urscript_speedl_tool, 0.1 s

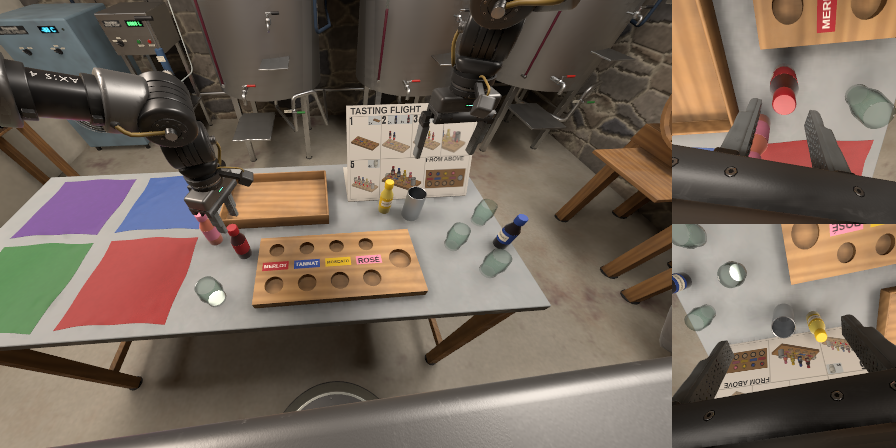R 235 311 464, 0 100 0, -99 0 -12, 110. L -267 463 393, 0 100 0, -23 0 -97, 45. Base. Camera 617, 0 77 63, 100 0 0

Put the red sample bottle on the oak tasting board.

speedl(in_tool([0.000, 0.000, 0.000, 0.00, 0.00, 0.00]), a=5) # right
rq_move(0) # right
speedl(in_tool([-0.001, -0.004, 0.088, 0.00, 0.00, 0.00]), a=5) # left
rq_move(150) # left
set_base([0.000, 0.000, 0.00])
